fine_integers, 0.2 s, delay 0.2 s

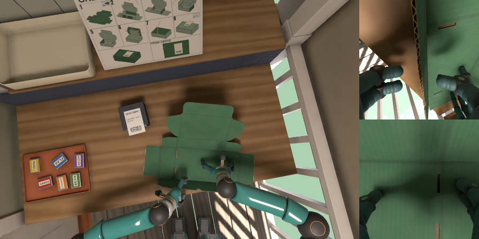R 577 -73 20, 37 -2 -93, -1 -100 2, 117, tips 0 -67 146, 12 64 147, -12 70 145. L 462 83 41, 26 -41 -88, 91 -21 36, 44, tips 0 32 130, 12 -29 130, -12 -30 131. Base. Camera 624 115 1089, 14 -1 -99, 0 -100 1
57695,-7286,1982,30673,-138,5871,11720,0,-6703,14557,1152,6408,14710,-1151,7047,14508,46187,8269,4113,21219,15671,-541,4417,0,3183,12963,1152,-2871,13006,-1151,-3017,13051,0,0,0

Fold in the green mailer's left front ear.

57328,-7449,783,30730,-93,5737,10271,0,-6483,14606,1152,6406,14706,-1151,6378,14730,45964,17070,3646,24134,16021,-776,4455,0,3121,12974,1151,-2966,13016,-1151,-3032,13030,10,-9,-4
